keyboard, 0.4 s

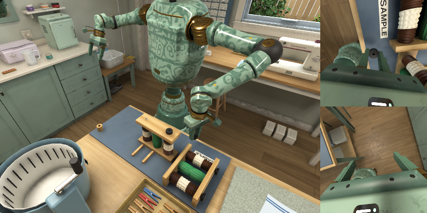R -409 430 1061, -30 90 -32, -73 0 68, 110. L 154 586 536, 0 100 -1, -84 -1 -55, 26. Base. Camera 650, 0 62 79, 100 0 0

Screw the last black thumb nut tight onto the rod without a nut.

L> a60 r73 w5 q10 x26
